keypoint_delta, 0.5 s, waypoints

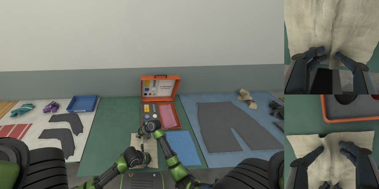R 13 834 266, 1 100 0, 100 -1 6, 40, tips 0 -30 146, 12 26 147, -12 29 147. L 12 835 99, -1 100 0, 100 1 7, 22, tips 0 17 144, 12 -26 147, -12 -18 146. Base. Camera 852, 0 74 67, 100 0 0

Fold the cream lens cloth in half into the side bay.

R501503500523500500479500498t500512498i500491498m500490498 L501503500489500499513500501t500496499i500512498m500504499 B500500500
